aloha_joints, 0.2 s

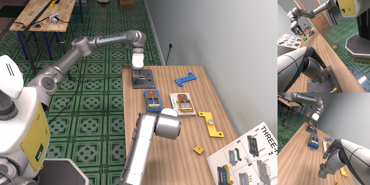R joints 88 46 -57 100 98 -58 1, 652 35 136, 5 16 -98, 29 94 17, 8, tips 17 33 123, 18 68 124, 7 47 80, -11 43 71. L joints 44 83 -19 93 126 -95 -59, 543 455 58, 0 -3 -100, -5 100 -3, 1, tips 16 -37 134, 17 -61 135, 7 -47 70, -11 -45 61. Torso joints 467. Base. Camera 473 -526 870, 8 72 -69, 100 -4 7
[0.763, 1.452, -0.325, 1.629, 2.201, -1.652, -1.029, 0.01, 0.016, -0.037, 0.134, 0.017, -0.061, 0.135, 0.007, -0.047, 0.070, -0.011, -0.045, 0.061, 1.534, 0.798, -0.992, 1.740, 1.714, -1.020, 0.021, 0.08, 0.017, 0.033, 0.123, 0.018, 0.068, 0.124, 0.007, 0.047, 0.080, -0.011, 0.043, 0.071, 0.467, 0.000, 0.000, 0.000]

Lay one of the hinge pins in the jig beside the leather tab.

[0.763, 1.451, -0.325, 1.629, 2.202, -1.652, -1.030, 0.00, 0.017, -0.046, 0.131, 0.019, -0.052, 0.132, 0.007, -0.048, 0.068, -0.011, -0.047, 0.060, 1.534, 0.798, -0.992, 1.740, 1.714, -1.020, 0.021, 0.08, 0.017, 0.034, 0.123, 0.018, 0.067, 0.123, 0.007, 0.047, 0.080, -0.011, 0.044, 0.070, 0.467, 0.000, 0.000, 0.000]
